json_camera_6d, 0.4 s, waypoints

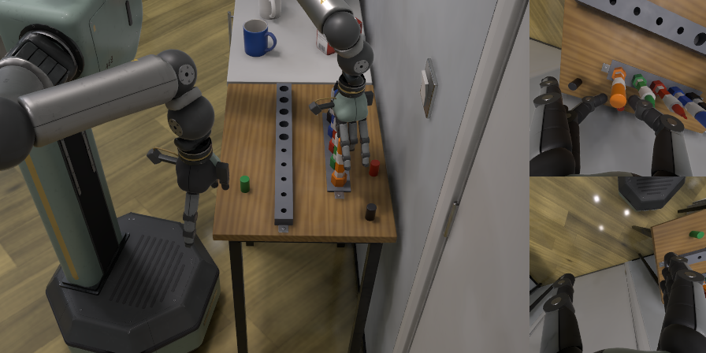R -119 62 1176, 1 69 73, 25 -70 66, 126, tips 0 -75 145, 23 74 147, 0 74 147, -23 74 147. L 190 -87 1461, -1 71 71, -23 -69 69, 30, tips 0 25 144, 23 -89 140, 0 -23 146, -23 -83 143. Base. Camera 1156, -1 -69 -73
{"right": {"position": [-0.119, 0.062, 1.176], "rotation": [-0.967, -0.181, 0.179, 0.255, -0.704, 0.663], "gripper": 0.126, "thumb": [0.000, -0.075, 0.145], "index": [0.023, 0.074, 0.147], "middle": [0.000, 0.074, 0.147], "ring": [-0.023, 0.074, 0.147]}, "left": {"position": [0.190, -0.087, 1.461], "rotation": [-0.973, 0.158, -0.167, -0.230, -0.689, 0.687], "gripper": 0.030, "thumb": [0.000, 0.025, 0.144], "index": [0.023, -0.089, 0.140], "middle": [0.000, -0.023, 0.146], "ring": [-0.023, -0.083, 0.143]}, "base": [0.000, 0.000, 0.000]}

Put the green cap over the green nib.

{"right": {"position": [-0.119, 0.061, 1.176], "rotation": [-0.967, -0.181, 0.180, 0.255, -0.703, 0.664], "gripper": 0.126, "thumb": [0.000, -0.075, 0.145], "index": [0.023, 0.074, 0.147], "middle": [0.000, 0.074, 0.147], "ring": [-0.023, 0.074, 0.147]}, "left": {"position": [0.170, -0.117, 1.428], "rotation": [-0.974, 0.163, -0.156, -0.225, -0.697, 0.681], "gripper": 0.046, "thumb": [0.000, 0.033, 0.144], "index": [0.023, -0.101, 0.131], "middle": [0.000, -0.031, 0.146], "ring": [-0.023, -0.101, 0.131]}, "base": [0.000, 0.000, -0.001]}
